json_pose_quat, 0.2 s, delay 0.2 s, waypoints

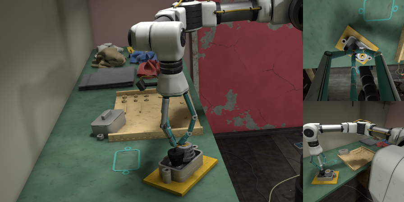R 478 182 116, 0 0 -100, -47 -88 0, 10, tips 0 -9 200, 10 6 200, -11 7 200. Base. Camera 443 1108 608, 9 -93 -37, -99 -7 -8
{"arm": {"position": [0.478, 0.182, 0.116], "rotation": [0.000, -0.970, 0.243, 0.000], "gripper": 0.010, "thumb": [0.000, -0.009, 0.200], "index": [0.010, 0.006, 0.200], "middle": [-0.011, 0.007, 0.200]}, "base": [0.000, 0.000, 0.000]}

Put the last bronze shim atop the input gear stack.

{"arm": {"position": [0.478, 0.182, 0.110], "rotation": [0.002, -0.970, 0.243, -0.001], "gripper": 0.000, "thumb": [0.000, -0.002, 0.197], "index": [0.001, 0.000, 0.196], "middle": [-0.001, 0.001, 0.196]}, "base": [0.000, 0.001, 0.000]}
